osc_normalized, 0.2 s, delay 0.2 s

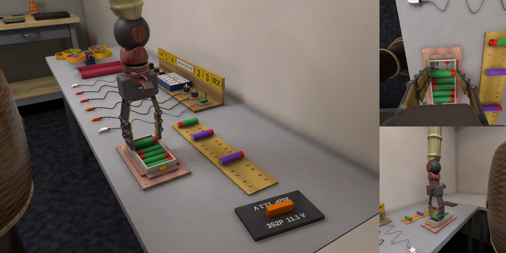R 467 -65 59, 0 0 -100, 98 -22 0, 70. Camera 96 -689 463, 58 67 -47, 75 -66 -3

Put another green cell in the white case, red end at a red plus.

[0.000, 0.000, 0.000, 0.000, 0.000, 0.000, -0.26]
